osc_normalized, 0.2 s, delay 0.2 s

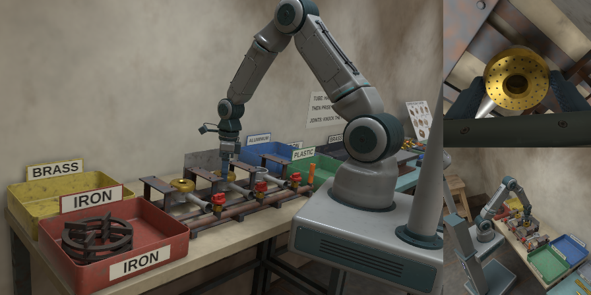R 513 -126 51, 0 -1 -100, 44 -90 1, 79. Base. Camera -30 960 470, 44 -86 -26, -87 -48 9

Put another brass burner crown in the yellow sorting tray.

[0.067, 0.117, 0.211, 0.018, -0.025, -0.159, -0.20, 0.000, 0.000, 0.000]
